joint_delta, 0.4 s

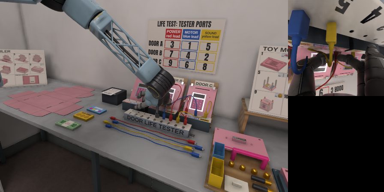R joints -70 78 -50 100 -39 -70 -35, 665 563 75, 25 75 -61, -94 33 2, 5, tips 0 -16 158, 30 102 174, 0 12 161, -30 95 176. Torso joints 589. Base. Camera 375 -188 402, 27 90 -34, 96 -27 5

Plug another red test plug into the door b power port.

R496508504498514511500495t500515491i500505497m500474482r500500500 B500500500
